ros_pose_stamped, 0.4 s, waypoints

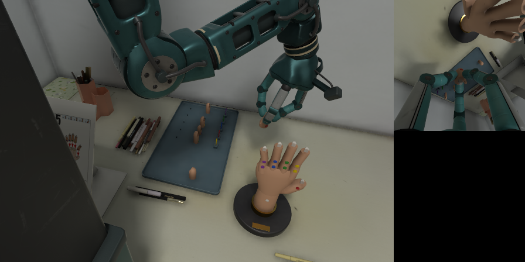R 315 -262 204, -11 21 -97, -33 91 24, 13, tips 0 -13 151, 14 8 152, -13 8 152. Base. Camera -163 -214 553, 72 19 -67, 28 -96 3
pose: {position: {x: 0.3150, y: -0.2621, z: 0.2037}, orientation: {x: 0.171, y: -0.978, z: -0.115, w: 0.035}}
gripper: {position: 0.0128}
thumb: {thumb_x: 0.0000, thumb_y: -0.0133, thumb_z: 0.1511}
index: {index_x: 0.0135, index_y: 0.0078, index_z: 0.1521}
middle: {middle_x: -0.0130, middle_y: 0.0075, middle_z: 0.1519}
base: {forward: 0.0000, left: 0.0000, turn_left: 0.000}

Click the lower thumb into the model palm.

pose: {position: {x: 0.2320, y: -0.3633, z: 0.2284}, orientation: {x: -0.057, y: -0.985, z: -0.158, w: 0.036}}
gripper: {position: 0.0104}
thumb: {thumb_x: 0.0000, thumb_y: 0.0065, thumb_z: 0.1391}
index: {index_x: -0.0155, index_y: -0.0072, index_z: 0.1311}
middle: {middle_x: 0.0152, middle_y: -0.0080, middle_z: 0.1313}
base: {forward: 0.0001, left: 0.0000, turn_left: 0.000}
